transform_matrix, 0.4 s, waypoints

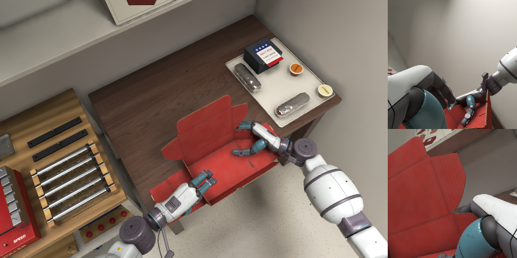R 591 -234 770, 33 84 -42, 91 -17 38, 46, tips 31 28 152, 30 95 155, 6 93 154. L 480 -34 853, 15 -70 -69, -16 68 -72, 63, tips 21 -15 154, 30 -99 154, 6 -99 155. Base. Camera 263 86 1754, 42 -20 -89, -51 -86 -5
right matrix: -0.248 0.910 0.332 0.591 0.508 -0.170 0.844 -0.234 0.825 0.378 -0.420 0.770; gripper: 0.046; thumb: 0.031 0.028 0.152; index: 0.030 0.095 0.155; middle: 0.006 0.093 0.154
left matrix: -0.975 -0.161 0.151 0.480 -0.221 0.676 -0.703 -0.034 0.011 -0.719 -0.695 0.853; gripper: 0.063; thumb: 0.021 -0.015 0.154; index: 0.030 -0.099 0.154; middle: 0.006 -0.099 0.155
base: 0.000 0.000 0.000

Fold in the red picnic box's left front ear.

right matrix: -0.253 0.908 0.335 0.590 0.516 -0.166 0.841 -0.232 0.819 0.385 -0.426 0.765; gripper: 0.051; thumb: 0.022 0.022 0.153; index: 0.030 0.093 0.155; middle: 0.006 0.092 0.154
left matrix: -0.991 -0.098 0.091 0.472 -0.134 0.687 -0.714 -0.088 0.008 -0.720 -0.694 0.848; gripper: 0.062; thumb: 0.021 -0.018 0.153; middle: 0.006 -0.098 0.155
